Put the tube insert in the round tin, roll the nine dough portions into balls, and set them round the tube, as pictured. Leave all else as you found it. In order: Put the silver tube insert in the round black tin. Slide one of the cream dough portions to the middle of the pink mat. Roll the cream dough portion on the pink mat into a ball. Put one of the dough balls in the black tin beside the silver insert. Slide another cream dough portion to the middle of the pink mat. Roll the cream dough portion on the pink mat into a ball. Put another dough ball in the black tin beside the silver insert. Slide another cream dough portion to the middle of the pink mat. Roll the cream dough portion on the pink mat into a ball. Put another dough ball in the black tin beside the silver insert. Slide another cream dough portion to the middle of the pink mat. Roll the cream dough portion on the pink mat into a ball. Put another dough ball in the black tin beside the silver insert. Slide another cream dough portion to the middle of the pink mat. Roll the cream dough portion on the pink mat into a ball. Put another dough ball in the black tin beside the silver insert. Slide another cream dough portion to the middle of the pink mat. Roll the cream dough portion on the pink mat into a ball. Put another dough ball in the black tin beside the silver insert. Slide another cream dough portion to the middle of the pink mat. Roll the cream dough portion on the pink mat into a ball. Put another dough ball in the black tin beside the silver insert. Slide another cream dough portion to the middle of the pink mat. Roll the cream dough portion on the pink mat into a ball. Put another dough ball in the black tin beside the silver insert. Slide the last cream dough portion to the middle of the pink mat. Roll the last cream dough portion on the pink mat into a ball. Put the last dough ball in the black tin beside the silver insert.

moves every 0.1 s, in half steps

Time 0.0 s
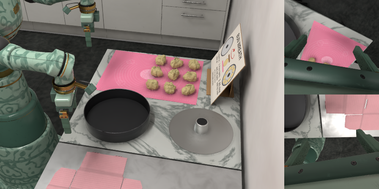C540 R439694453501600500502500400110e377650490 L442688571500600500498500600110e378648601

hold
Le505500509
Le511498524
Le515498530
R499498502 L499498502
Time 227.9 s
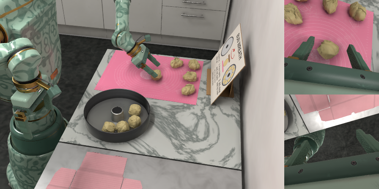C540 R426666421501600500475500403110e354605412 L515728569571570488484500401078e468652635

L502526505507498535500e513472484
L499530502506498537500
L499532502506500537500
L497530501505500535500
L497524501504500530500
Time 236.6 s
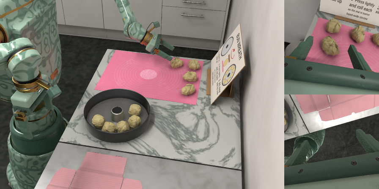C540 R426666421501600500475500403110e354605412 L534724597585550486484500401083e456651652

L505508498
L515526496
L523540492
L528546490e525524463
L525542491
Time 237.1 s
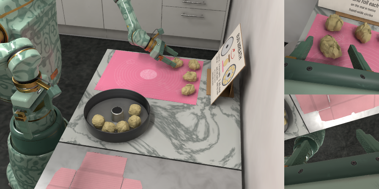C540 R426666421501600500475500403110e354605412 L540733595585550486484500401083e460656646

L518530494
L509518499
hold
hold
hold
hold
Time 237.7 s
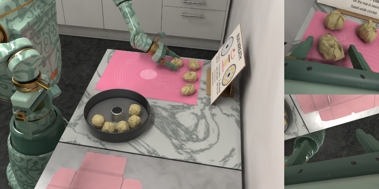C540 R426666421501600500475500403110e354605412 L541737595585550486484500401083e461659643

L500500500500500500460
L500500500500500500460
L498498499500500500466
L498498499
L500500500500500500497
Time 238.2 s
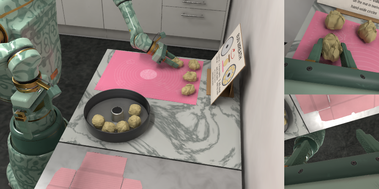C540 R426667421501600500475500403110e354605412 L541736595585550486484500401037e461658643

L500500500
hold
hold
L484478502
L464460502
L436466497
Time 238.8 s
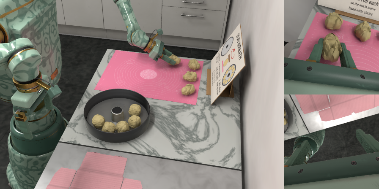C540 R426666421501600500475500403110e354605412 L536731595585550487485500401036e459656646

L431484492
L461496494
hold
hold
hold
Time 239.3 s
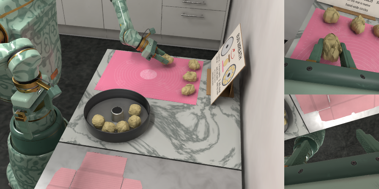C540 R426667421501600500475500403110e354605412 L529731594585550486484500401036e456656650

L475498487
L454498476
L445500472
L444500469
L435502455
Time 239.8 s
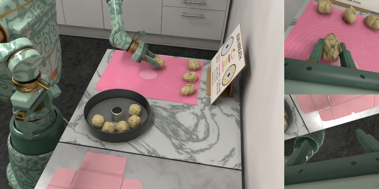C540 R426666421501600500475500403110e354605412 L516731587585550487485500401036e455658650

L427504443
L429510443
L438518452e510538467
L457522469
L473522482
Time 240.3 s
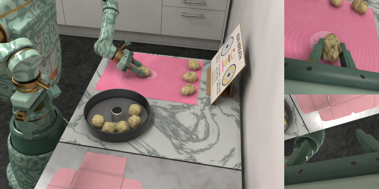C540 R426667421501600500475500403110e354605412 L500735575585550487485500401036e457668643

L488514493
hold
hold
L499500502500500500534
hold
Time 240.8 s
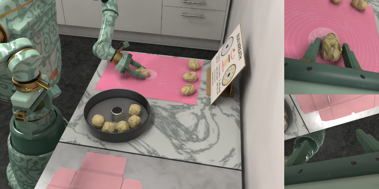C540 R426667421501600500475500403110e354605412 L499736574585550486485500401051e457669642

hold
L500498500
L500496500501502498500
L496482500498500488500
L488468502496500479500
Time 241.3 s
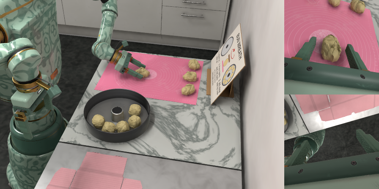C540 R426667421501600500475500403110e354605412 L499734574588545486484500401070e456670642

L486462503496500474500
L486462503495500472500
L486464503495500472500
L487464501496500474500
L491478501496500483500
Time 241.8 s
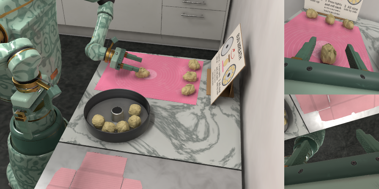C540 R426666421501600500475500403110e354605412 L495724575596523485484500401070e452674644

L496492500499500493500
hold
hold
L500500500500500500460
hold
hold
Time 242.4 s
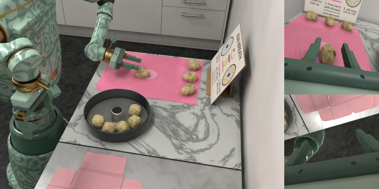C540 R426666421501600500475500403110e354605412 L495724575597521484484500401034e452675644

hold
L501500498
L509512495
L517524492
L511530494e510510481
